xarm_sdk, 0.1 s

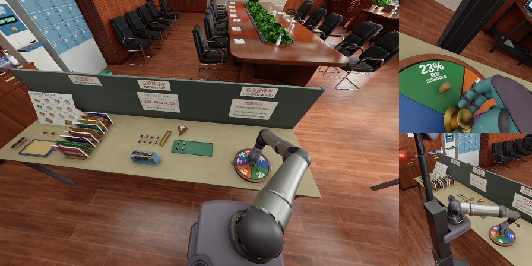R 521 -168 847, 0 0 -100, -91 41 0, 28, tips 14 26 124, 24 72 125, 5 65 124, -10 40 62, -21 39 56. Base. Head 8 51. Camera 17 164 1757, 62 9 -78, 14 -99 0
arm.set_servo_cartesian([521.5, -168.1, 846.9, 179.8, -0.1, -114.4])
arm.set_gripper_position(244)
arm.move_thumb(14.4, 26.0, 124.3)
arm.move_index(24.2, 71.8, 125.4)
arm.move_middle(5.1, 65.5, 124.1)
arm.move_ring(-10.0, 40.2, 62.3)
arm.move_little(-20.8, 39.4, 56.1)
base.move(0.0, 0.0, 0.0)
head.move(7.9, 51.0)

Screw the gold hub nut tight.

arm.set_servo_cartesian([521.7, -169.3, 842.3, 180.5, -0.3, -119.9])
arm.set_gripper_position(107)
arm.move_thumb(18.8, 59.7, 111.2)
arm.move_index(21.7, 53.2, 120.3)
arm.move_middle(5.2, 51.5, 118.3)
arm.move_ring(-10.0, 40.2, 59.3)
arm.move_little(-20.8, 39.4, 54.1)
